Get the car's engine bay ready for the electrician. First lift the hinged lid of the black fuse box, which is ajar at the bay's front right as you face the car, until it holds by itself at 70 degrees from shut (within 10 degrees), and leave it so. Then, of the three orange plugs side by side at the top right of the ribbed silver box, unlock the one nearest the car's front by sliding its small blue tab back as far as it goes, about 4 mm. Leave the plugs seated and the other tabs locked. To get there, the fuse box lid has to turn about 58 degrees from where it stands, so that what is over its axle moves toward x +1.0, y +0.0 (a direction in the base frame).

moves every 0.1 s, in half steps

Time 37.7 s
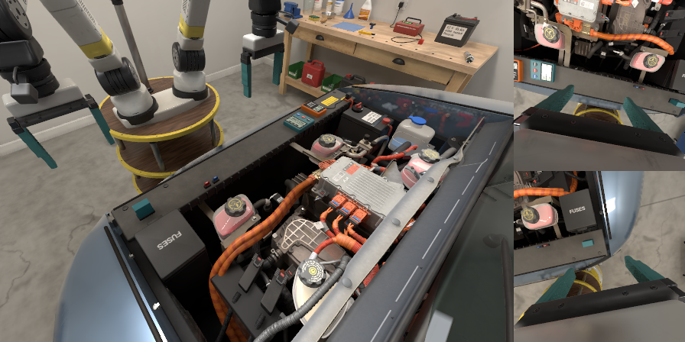C547 R405591345500600500426500433110e372510427 L509585413500600500426500433110e463513488

R499498502 L499498502
R507504504499508497500
R518514505499520493500
R529524504500528491500
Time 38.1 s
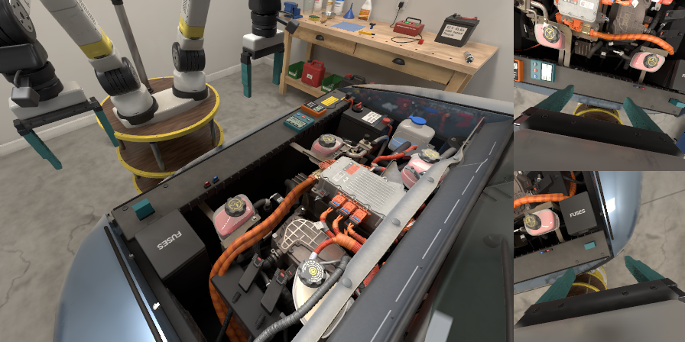C547 R408593345503600500420502440110e373510427 L509585413500600500426500433110e463513488

R538530504499534488500 L500500504
R541536503498536486500
R541536503498536486500
R542536501500536487500
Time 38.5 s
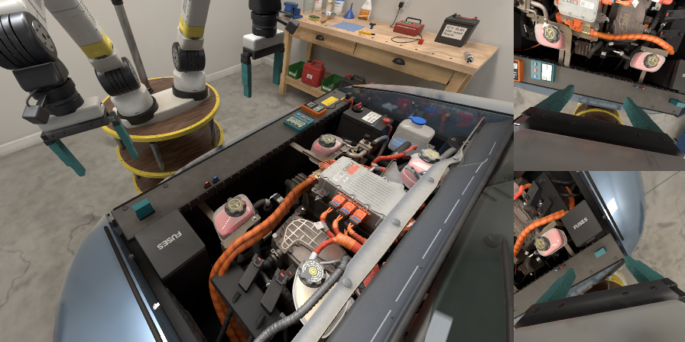C547 R417601346512599497407511464110e374511426 L509585413500600500426500433110e463513488

R542536501500536487500 L499498502
R540536500497536487500
R538538499497536487500
R538538499500536487500
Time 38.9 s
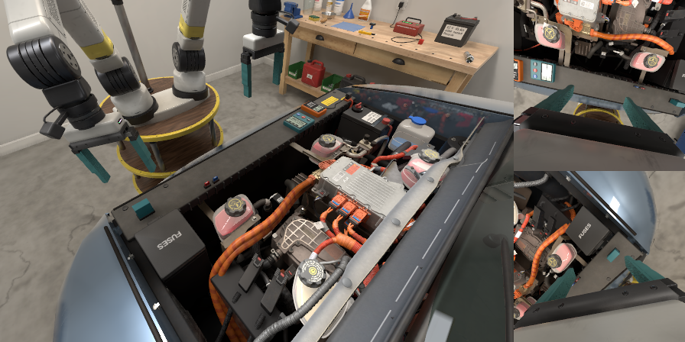C547 R426610345520598492402520490110e376511425 L509585413500600500426500433110e463513488

R538540497500534487500
R536538496497534487500
R536540496497536487500
R534540495498536486500
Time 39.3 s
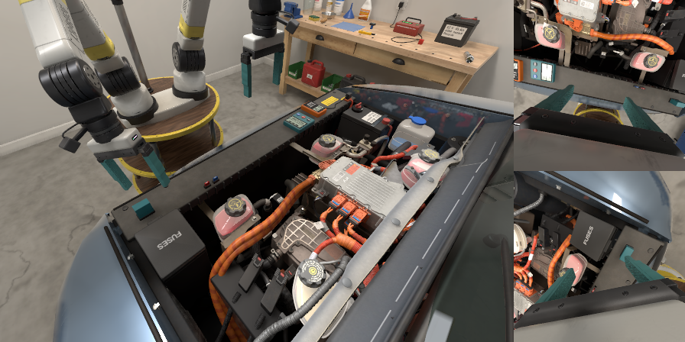C547 R434619343527595485406529517110e379513423 L509585413500600500426500433110e463513488

R531542491498536486500
R531542489497536487500
R530542490499536488500
R528542490500536487500
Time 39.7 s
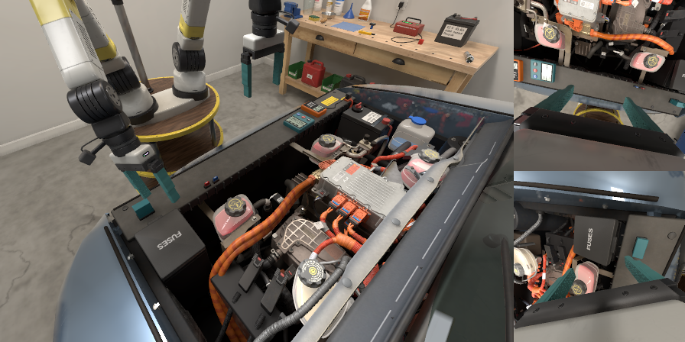C547 R441629341530592477417538541110e383515420 L509585413500600500426500433110e463513488

R525544486498536486500
R521540486497534487500
R515532488498532490500
R512524490498526490500
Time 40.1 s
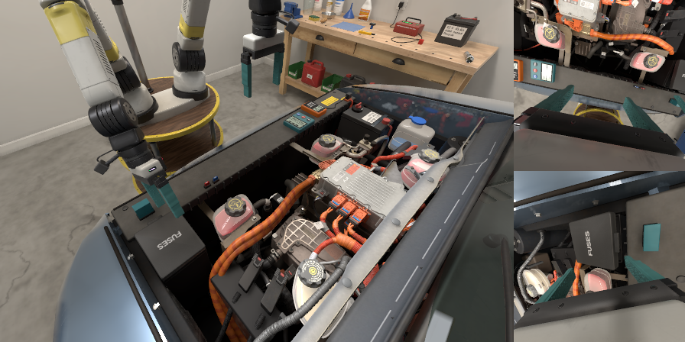C547 R445637337531589468434545560110e389518416 L509585413500600500426500433110e463513488

R508518493499522493500
R502508496500514496500
R502502501
hold
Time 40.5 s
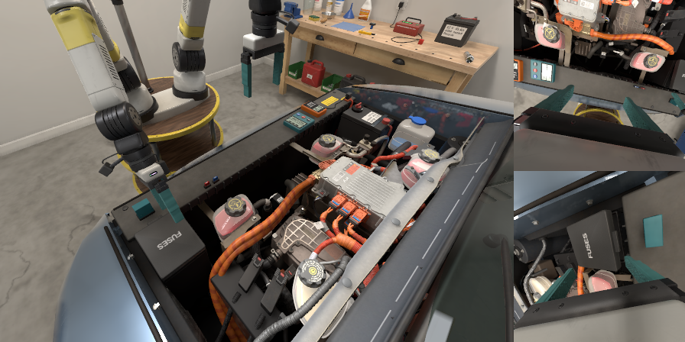C547 R446639336531589466440546565110e392519416 L509585413500600500426500433110e463513488

hold
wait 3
R498496504
hold
hold
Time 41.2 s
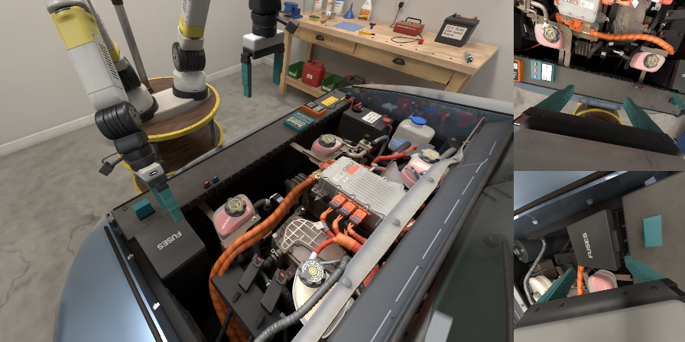C547 R446639337531589466440546565110e391519416 L509585413500600500426500433110e463513488

R499502502
R504514497
R509528491
R513532488
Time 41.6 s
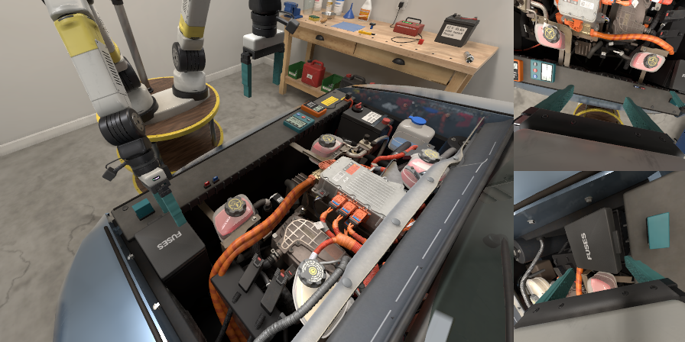C547 R447644335531589466440546565110e393521413 L509585413500600500426500433110e463513488

R512528490
R509514491
R506498492
R509480491502500501500
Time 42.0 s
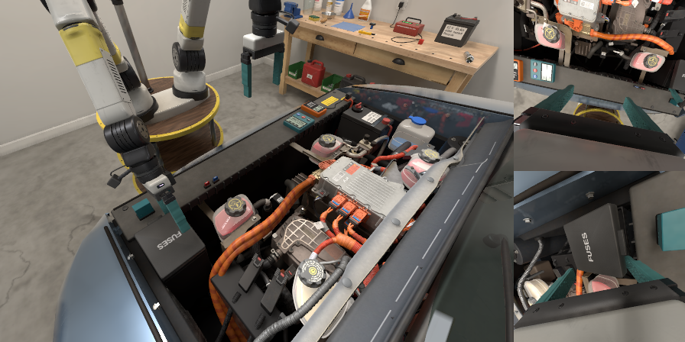C547 R449646333531589466440546565110e395524410 L509585413500600500426500433110e463513488

R512466490504500505500
R519448480504500505500
R526440475506500505500
R532438467507500508500
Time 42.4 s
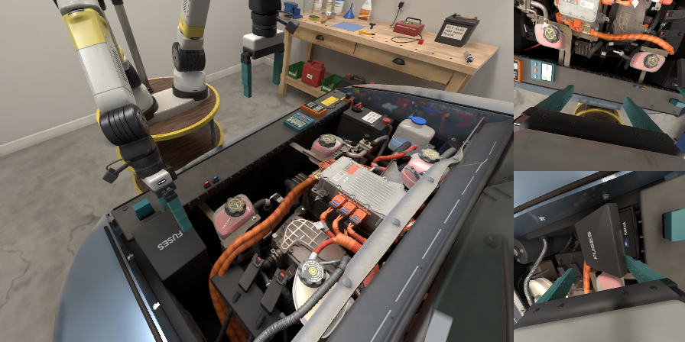C547 R453635328527592471438539568110e400523413 L509585413500600500426500433110e463513488

R537440463509500509500
R542446458507500508500
R540456457507500508500
R534468464506500505500
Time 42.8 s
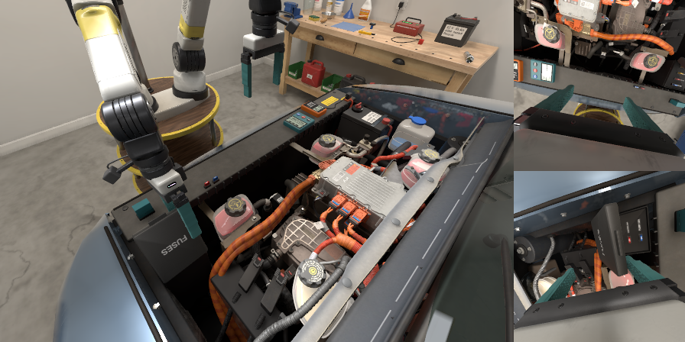C547 R462625319520595478436530570110e409529410 L510585413500600500426500433110e463513488

R528478472504500505500
R519486480
R510492489500500500500
R504496497
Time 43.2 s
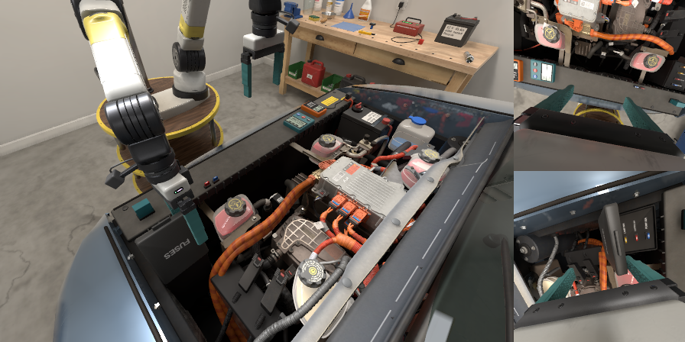C547 R466622315519596479435528571110e413535405 L509585413500600500426500433110e463513489

hold
hold
R499498502500500500500
R499498502
hold
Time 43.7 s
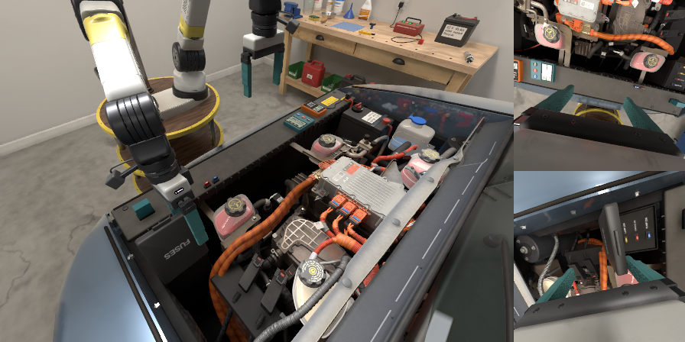C547 R466622315519596480435528571110e413536405 L509585413500600500426500433110e463513489

R498498504 L503502499498500499500
R493490510 L517512484496500495500
R486480515 L536522469493500492478
R479466523 L554534451489500490500
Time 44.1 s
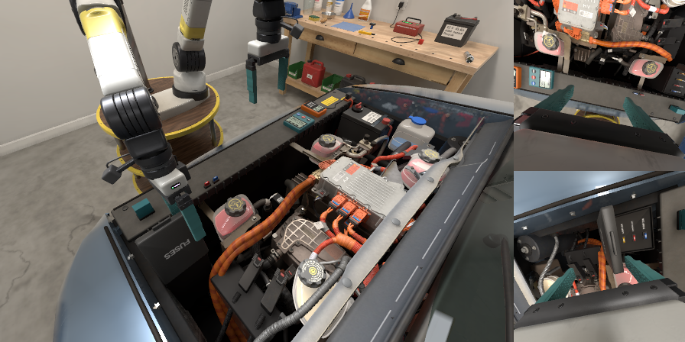C547 R464620317519596479435528571110e411533407 L515589407504600496426500433110e465515486

R474452529 L567544440486500488460
R470440532 L571548435486500488460
R467432535 L571548435487500486460
R464430540 L571550435485500486463
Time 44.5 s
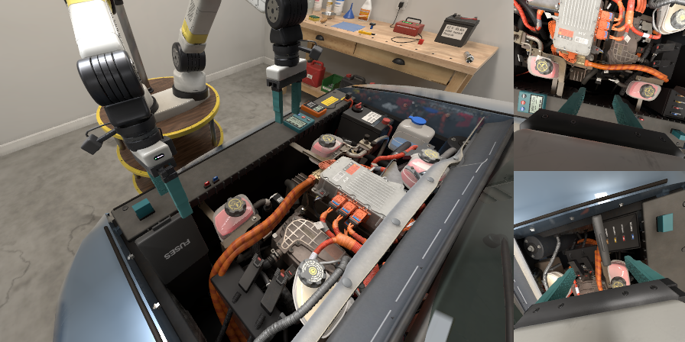C547 R457606324519596479435528571110e405524414 L530600393512598487426500433052e472523476

R463434542 L570550437485500486460
R467448539 L570552437485500486500
R469462534 L569554436484500487477
R475474528 L569556436486500488500
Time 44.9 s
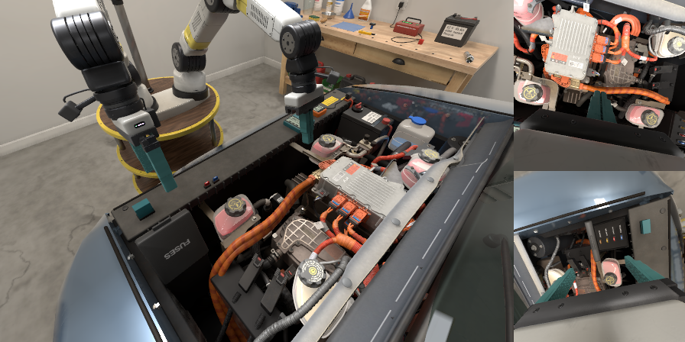C547 R451596332519596479435528571110e397516423 L545611378521595477426500433000e479533467

R483482520 L568558438487500486500
R492492512 L565560439485500486500
L562562440485500486500
R498498504 L560566443485500486500
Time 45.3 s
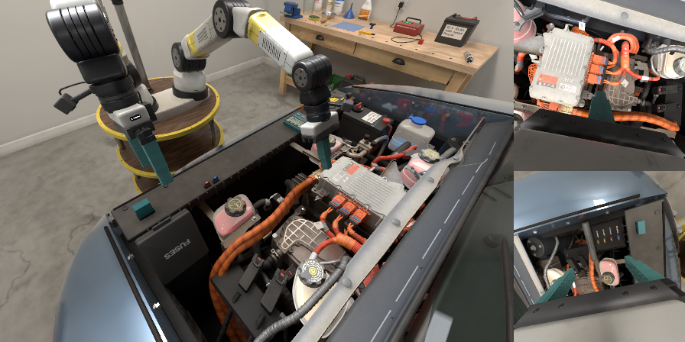C547 R449595333519596479435528571110e395514425 L559625365529590468426500433000e486549457

L557568446484500487500
L546560454486500488500
R499498502 L533552465488500489500
L523538476489500490500
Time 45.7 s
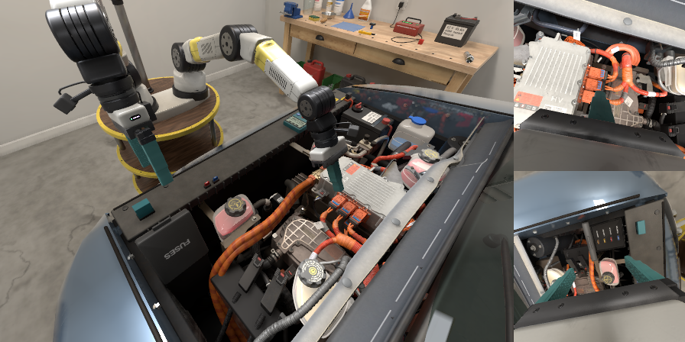C547 R449595333519596479435528571110e395514425 L569638355536584460426500433000e490563451

L516526486491500491500
L507512495
hold
hold
hold
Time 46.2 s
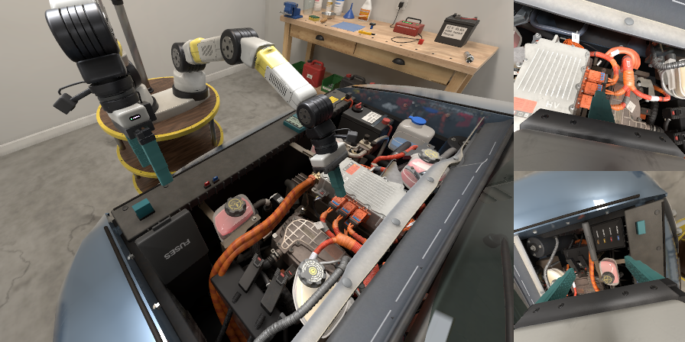C547 R449595333519596479435528571110e395514425 L570641354539582458426500433000e491566451

hold
L498496504
L497496505
hold
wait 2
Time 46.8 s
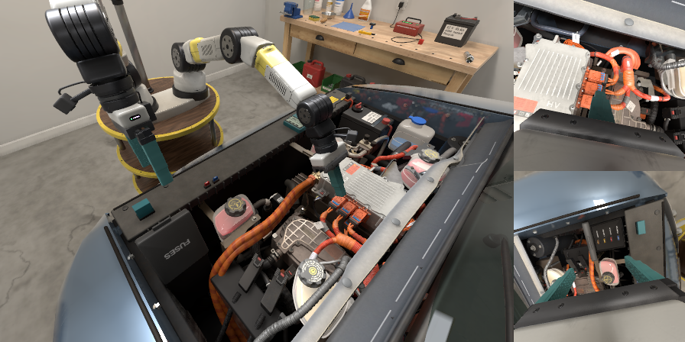C547 R449595333519596479435528571110e395514425 L570641354539582458426500433000e490565451

L501514503
L504528502
L504534502
L501530503
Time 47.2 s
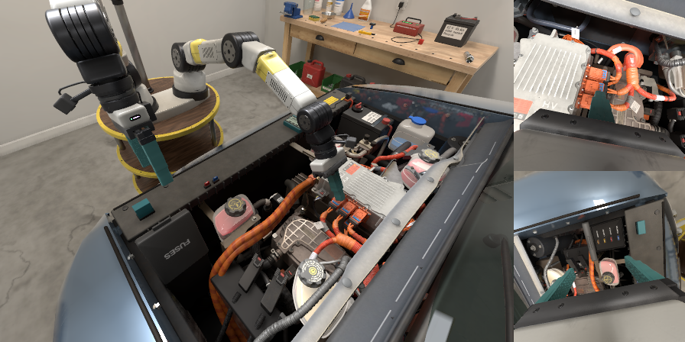C547 R449595333519596479435528571110e395514425 L571647354539582458426500433000e491568450

L498526504
L496520503
L497514501
L497510501
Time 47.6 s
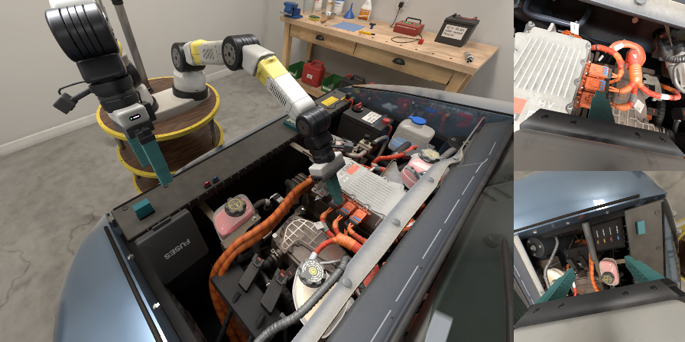C547 R449595334519596479435528571110e395514425 L571650354539582458426500433000e492570450

L493510496
L487510491
L480510486
L480508486
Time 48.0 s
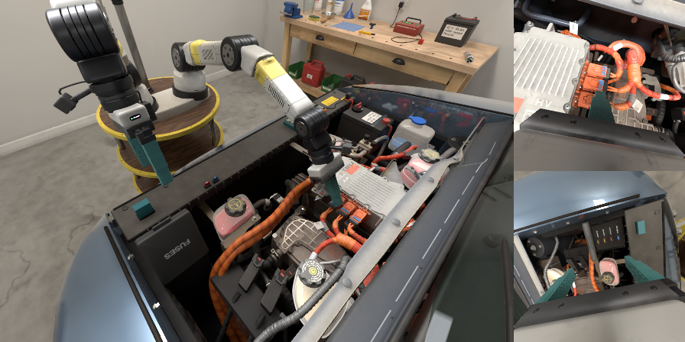C547 R449595334519596479435528571110e395515425 L570650353540582458427501432000e491571449

L479510485
L477510484
L477510484
R497498501
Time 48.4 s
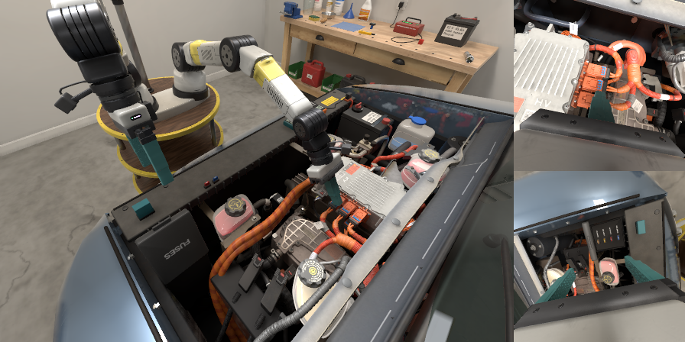C547 R449595334519596479435528571110e395515425 L570650353541582459427502432000e490571448

L475510483
hold
L479508485
L486502493
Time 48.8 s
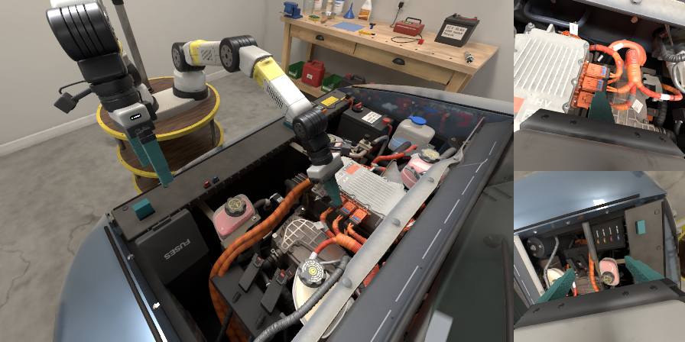C547 R449595334519596479435528571110e395515425 L570650353541582459427503432000e490571448

L491490500
L492466503
R496498503 L487438503496502503540
L486416513497500501540
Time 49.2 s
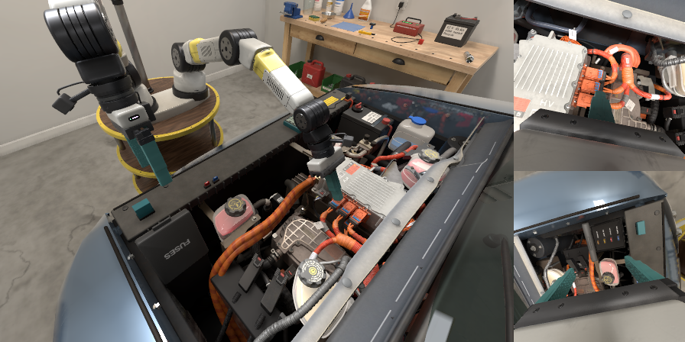C547 R449595333519596479435528571110e395514425 L568642353539582458426501433000e490566450

L484406523499500502540
L478410529499500502540
R501498503 L473424531500500500540
R497498501 L473442527500500500540
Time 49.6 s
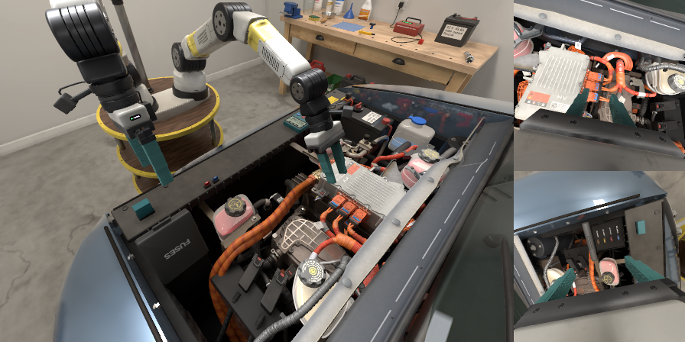C547 R449595333519596480435528571110e395515425 L564624359539581457426500433056e486550456

L477458522502500501540
L486478513502500501540
L495492506500500500524
hold
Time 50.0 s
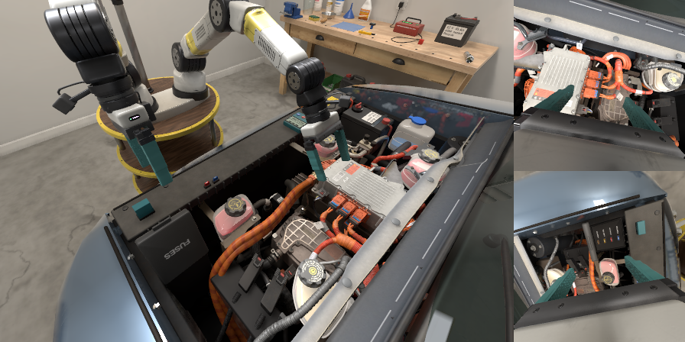C547 R449595333519596479435528571110e395515425 L562620361539582457426500433110e483544459

R500498504
hold
hold
hold
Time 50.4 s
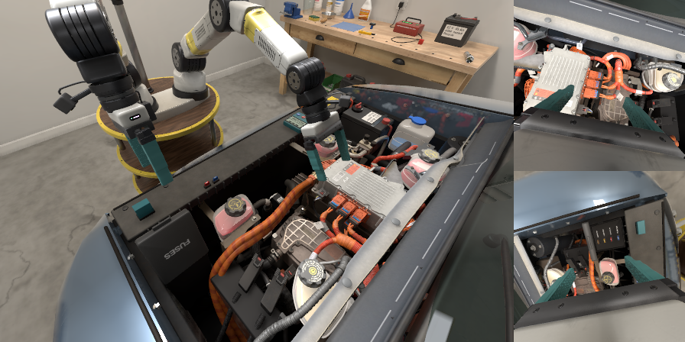C547 R449595333519596479435528571110e395514425 L562620361539582458426500433110e483544459

hold
hold
hold
hold
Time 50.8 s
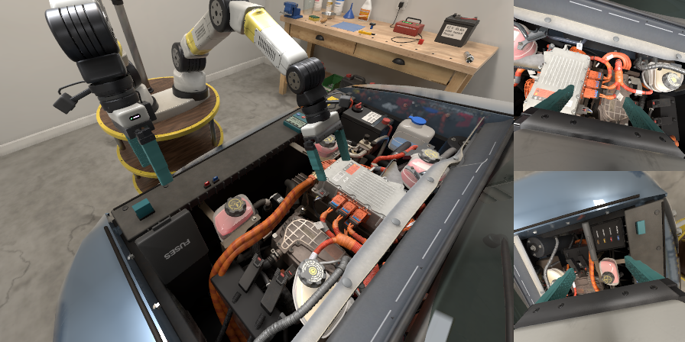C547 R449595333519596479435528571110e395514425 L562620361539582458426500433110e483544459

hold
hold
hold
hold
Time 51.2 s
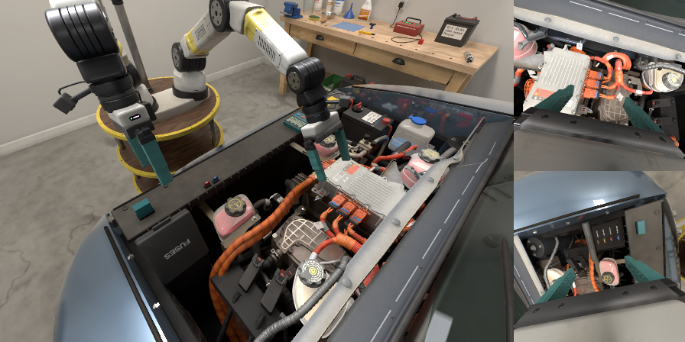C547 R449595333519596479435528571110e395514425 L562620361539582458426500433110e483544459

done
